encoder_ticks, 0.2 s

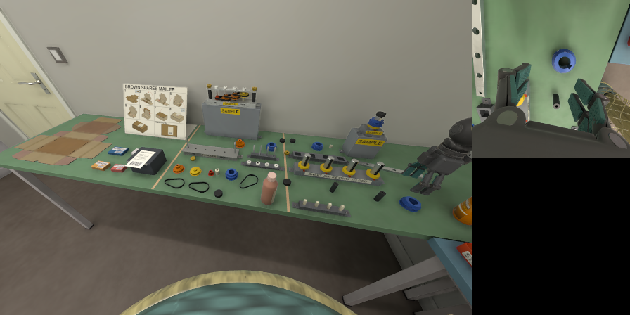R joints 169 41 -35 103 -34 -47 -87, 510 -735 977, 1 1 -100, -91 42 -1, 80. Torso joints 597. Base. Camera 134 -4 1455, 76 -4 -65, -5 -100 0
3973,2514,1650,3222,1658,1513,1056,80,597,0,0,2048

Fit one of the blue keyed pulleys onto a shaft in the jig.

3934,2491,1593,3242,1731,1582,973,80,597,0,0,2048
